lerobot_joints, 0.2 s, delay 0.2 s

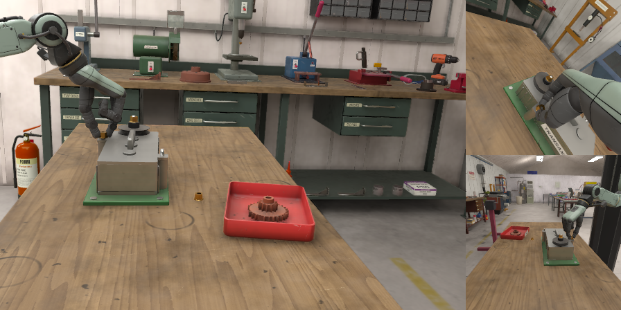R joints 44 -9 112 -2 -67 3, 406 -294 104, 0 0 -100, 68 -73 0, 2, tips 19 41 148, 22 71 150, 8 54 76, -13 51 68. Torso joints 834. Base. Camera -639 -775 364, 95 15 -26, 17 -98 6
{"j1.pos": 43.8, "j2.pos": -8.8, "j3.pos": 112.4, "j4.pos": -2.0, "j5.pos": -66.8, "j6.pos": 3.3, "grip.pos": 2, "thumb_x.pos": 19.5, "thumb_y.pos": 41.2, "thumb_z.pos": 147.9, "index_x.pos": 21.7, "index_y.pos": 71.5, "index_z.pos": 149.5, "middle_x.pos": 8.2, "middle_y.pos": 53.7, "middle_z.pos": 76.5, "ring_x.pos": -13.4, "ring_y.pos": 50.8, "ring_z.pos": 68.1, "t1.pos": 834.1, "forward.pos": 0.0, "left.pos": 0.0, "turn_left.pos": 0.0}

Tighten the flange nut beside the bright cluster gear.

{"j1.pos": 34.1, "j2.pos": -7.4, "j3.pos": 111.1, "j4.pos": -22.7, "j5.pos": -74.2, "j6.pos": 38.4, "grip.pos": 0, "thumb_x.pos": 20.9, "thumb_y.pos": 51.4, "thumb_z.pos": 144.7, "index_x.pos": 23.2, "index_y.pos": 61.2, "index_z.pos": 146.1, "middle_x.pos": 8.2, "middle_y.pos": 53.6, "middle_z.pos": 76.3, "ring_x.pos": -13.4, "ring_y.pos": 50.9, "ring_z.pos": 67.8, "t1.pos": 834.1, "forward.pos": 0.1, "left.pos": 0.0, "turn_left.pos": 0.0}
